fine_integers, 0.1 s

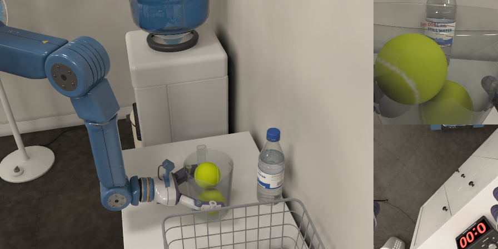R 547 -225 442, 0 0 -100, 0 100 0, 126, tips 0 -75 146, 12 74 147, -12 74 147. L 598 457 70, 66 72 -21, 73 -68 0, 108, tips 0 63 147, 12 -62 147, -12 -61 147. Camera 1034 -193 814, -50 65 -57, 82 57 -6
54716,-22541,44212,-1,-31385,0,12610,0,-7487,14559,1152,7361,14675,-1152,7362,14675,59773,45668,7041,-19402,-8476,-15650,10776,0,6315,14668,1151,-6204,14680,-1151,-6140,14715

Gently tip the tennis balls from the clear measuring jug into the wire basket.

54691,-22531,44225,-1,-31401,0,12610,0,-7487,14560,1151,7360,14675,-1152,7360,14675,59798,45621,8578,-19397,-8478,-15655,9211,0,3562,14769,1151,-3709,14784,-1152,-3744,14818
